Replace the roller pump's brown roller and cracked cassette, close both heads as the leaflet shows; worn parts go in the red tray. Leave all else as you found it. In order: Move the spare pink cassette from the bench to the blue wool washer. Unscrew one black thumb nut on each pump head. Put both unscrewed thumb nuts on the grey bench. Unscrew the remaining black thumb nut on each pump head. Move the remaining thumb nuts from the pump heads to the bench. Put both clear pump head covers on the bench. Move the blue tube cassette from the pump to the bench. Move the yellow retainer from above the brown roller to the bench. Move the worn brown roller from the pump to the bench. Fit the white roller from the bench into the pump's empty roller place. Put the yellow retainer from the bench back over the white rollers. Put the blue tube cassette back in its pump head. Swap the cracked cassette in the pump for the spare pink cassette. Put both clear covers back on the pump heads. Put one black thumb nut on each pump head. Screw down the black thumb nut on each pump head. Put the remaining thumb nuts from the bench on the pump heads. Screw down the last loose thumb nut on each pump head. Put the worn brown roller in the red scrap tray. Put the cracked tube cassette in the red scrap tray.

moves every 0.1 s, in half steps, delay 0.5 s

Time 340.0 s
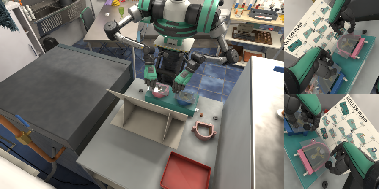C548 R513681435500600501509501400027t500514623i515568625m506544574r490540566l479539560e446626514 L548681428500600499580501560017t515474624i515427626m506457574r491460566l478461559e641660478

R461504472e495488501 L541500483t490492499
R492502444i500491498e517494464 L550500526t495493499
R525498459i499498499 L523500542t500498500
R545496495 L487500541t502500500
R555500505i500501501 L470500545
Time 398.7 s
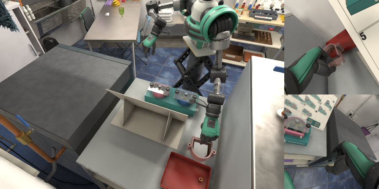C548 R508664495500600500424500435029t515516625i515577626m506544574r490540566l479539559e516620596 L569691342496599486529515594003t515466624i516442625m507454563r490458556l478459551e616670443

L451498426497510501500
L439502442497512501500
L435512477497510501500
L436526513497506501500
L444540534
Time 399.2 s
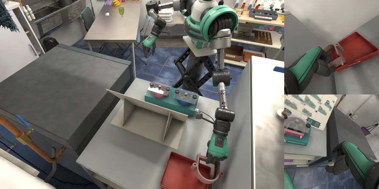C548 R508664495500600500424500435029t515516625i515577626m506544574r490540566l479539559e516620596 L569690318494599485532516593003t515466624i516442625m507454563r490458556l478459551e610659425

L457546540
L474546527
L490540513
L498522503
L500508500
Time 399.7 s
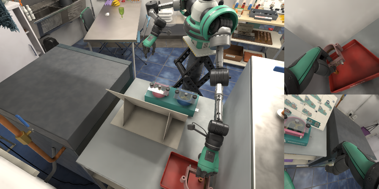C548 R508664495500600500424500435029t515516625i515577626m506544574r490540566l479539559e516620596 L554693308493599485540517590003t516466624i516442625m507454563r490457556l478459551e600648415

hold
hold
hold
hold
L502502501
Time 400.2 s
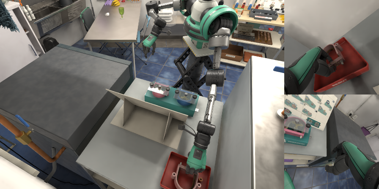C548 R508664495500600500424500435029t515516625i515577626m506544574r490540566l479539559e516620596 L548703314493598484540517590003t516466624i516442625m507454563r490457556l478459551e597653419

L499506502
L499508502
L499508502
L500508500
L500508500
L500508500
L501510503
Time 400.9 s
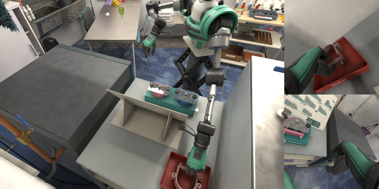C548 R508664495500600500424500435029t515516625i515577626m506544574r490540566l479539559e516620596 L548704314493598484540518590003t516466624i516442625m507454563r490457556l478459551e597653419

L499508502t501487496
L500498500
hold
hold
hold
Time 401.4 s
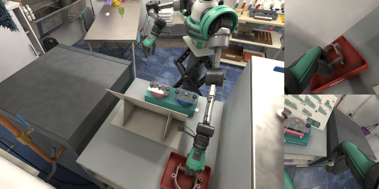C548 R508664495500600500424500435029t515516625i515577626m506544574r490540566l479539559e516620596 L548707314493598484540518590003t516466624i516442625m507454563r490457556l478459551e597652418

hold
hold
Lt501491498i502510497
Lt500497499i500503499
Lt500501500i500499500
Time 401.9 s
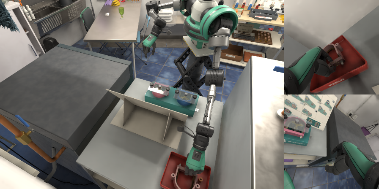C548 R508664495500600500424500435029t515516625i515577626m506544574r490540566l479539559e516620596 L548707314493598484540518590003t515466624i516442625m507454563r490457556l478459551e597652418

L502500501t500501500i500499500
Lt500502500i500498500
Lt500502500i499498500
Lt500506500i499493500m500500502r500501502l500501502
Lt500508500i499491500m500501503r500502504l500501503
Lt500508500m500502507r500501503
Lt500507500m499501504r500501506l501501505
Lt500506500m499502505r500501505
Lt500505500m500501504r500501505l500500503
L500494500r500500502l500500502
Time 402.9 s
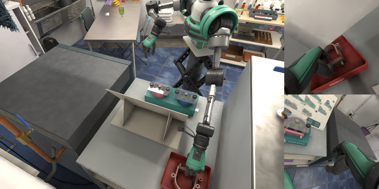C548 R508664495500600500424500435029t515516625i515577626m506544574r490540566l479539559e516620596 L548707314493598484540518590011t515471624i515436626m507455564r490458557l478459552e597652419

L498470499m500500502r500500502
L500442496t500500501m500499502
L514424485t500497500l500500501
L531426477500498500500
L556442469502494501500
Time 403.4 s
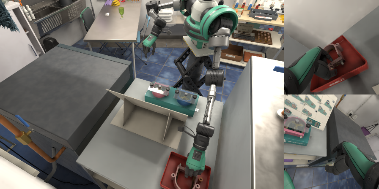C548 R508664495500600500424500435029t515516625i515577626m506544574r490540566l479539559e516620596 L548707314493598484540518590019t515478624i515430626m506458571r490460565l478460558e597652419

L575460473502492501500
L577474512500490500500
L566480557501490498500
L552482583501492498500
L534480586503494499500
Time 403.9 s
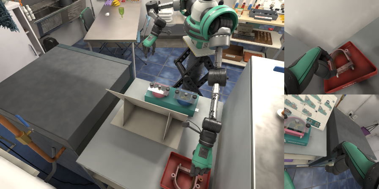C548 R508664495500600500424500435029t515516625i515577626m506544574r490540566l479539559e516620596 L552691310493598484539518590019t515477624i515430626m507457573r490460566l478461559e599651417

L518486570
L507492546504498498500
L501498522
hold
L499500502
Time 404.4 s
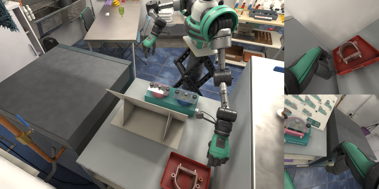C548 R508664495500600500424500435029t515516625i515577626m506544574r490540566l479539559e516620596 L569685320494598483532518593019t515477624i515430626m507457573r490460566l478460560e611658424

hold
hold
hold
hold
hold
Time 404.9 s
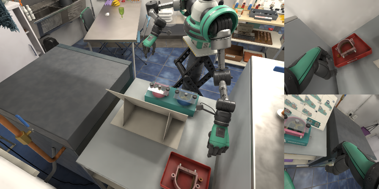C548 R508664495500600500424500435029t515516625i515577626m506544574r490540566l479539559e516620596 L571683328495599485530516594019t515477624i515430626m507457573r490460566l478460560e615663431

hold
hold
hold
hold
hold
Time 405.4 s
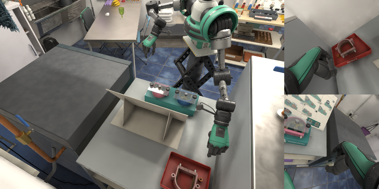C548 R508664495500600500424500435029t515516625i515577626m506544574r490540566l479539559e516620596 L571683328495599485530515594019t515477624i515430626m507457573r490460566l478460560e615663431

hold
hold
hold
hold
hold
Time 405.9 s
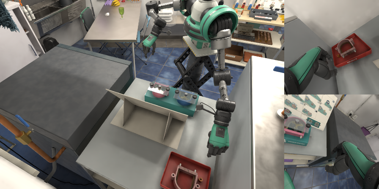C548 R508664495500600500424500435029t515516625i515577626m506544574r490540566l479539559e516620596 L571683328495599485530515594019t515477624i515430626m507457573r490460566l478460560e615663431

done
